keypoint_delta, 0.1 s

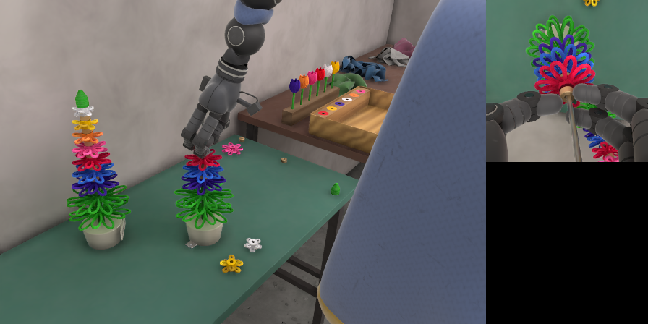R -78 435 832, -33 94 2, -40 -12 -91, 7, tips 0 -17 159, 15 16 160, -15 10 159. Camera 674, 1 49 87, 100 -3 0

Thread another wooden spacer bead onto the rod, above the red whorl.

R500493500502501505497500495t500496500i500503500m500504500
